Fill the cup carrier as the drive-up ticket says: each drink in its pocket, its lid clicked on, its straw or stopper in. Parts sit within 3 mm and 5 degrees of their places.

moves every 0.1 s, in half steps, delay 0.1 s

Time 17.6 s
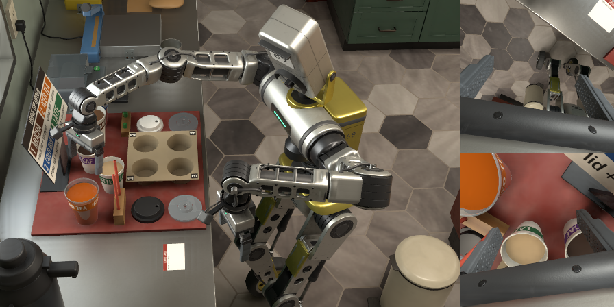C544 R406833576492599490420500560100e464782630 L511806488500600500460500592110e583753483

R535506512509444496500
R537510513509442496500e495492519
R537510511509442496500
R535508512509446496500
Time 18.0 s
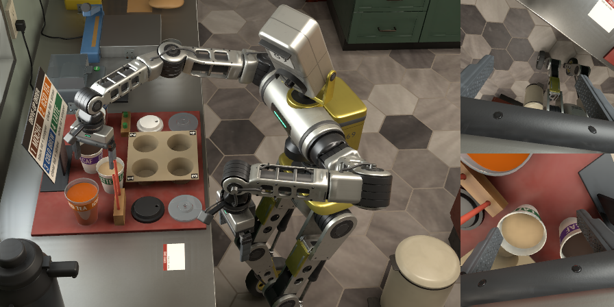C544 R414834579498600495402499522100e463780636 L511806488500600500460500592110e583753483

R526506509508458499500
R518506507506470499500
R509502504
R504502501502496498500
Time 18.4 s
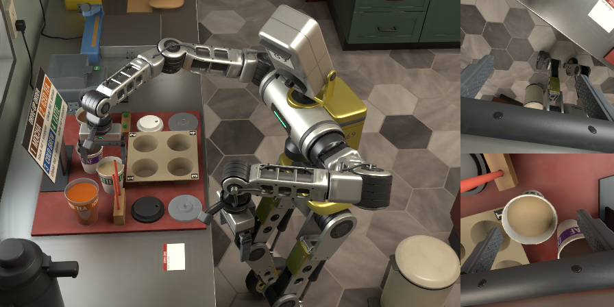C544 R419835581500600500400500493100e463780638 L511806488500600500460500592110e583753483

hold
R500500498500500500500
R500502500
R504510501
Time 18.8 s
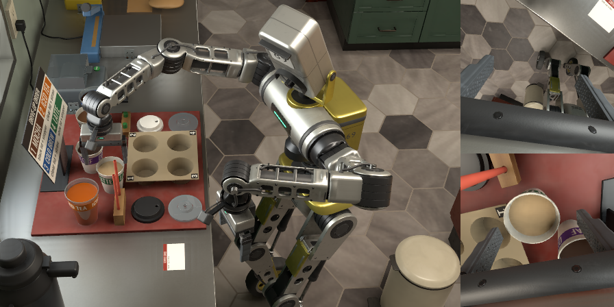C544 R419836581500600500400500492100e463781638 L511806488500600500460500592110e583753483

R511520502
R511536502500500502500
R507546503
R502540502
